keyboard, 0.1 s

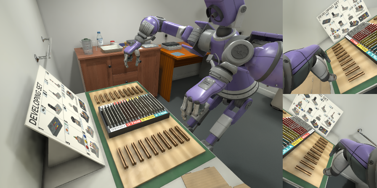R -57 323 860, 0 100 0, -90 0 -44, 30, tips 15 16 124, 15 78 125, 6 43 75, -10 40 66. L 173 323 394, 0 100 0, 90 0 44, 29, tips 15 -16 125, 15 -77 126, 6 -43 74, -10 -41 66. Base. Camera 1348, 0 52 85, 100 0 0

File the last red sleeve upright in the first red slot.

esc
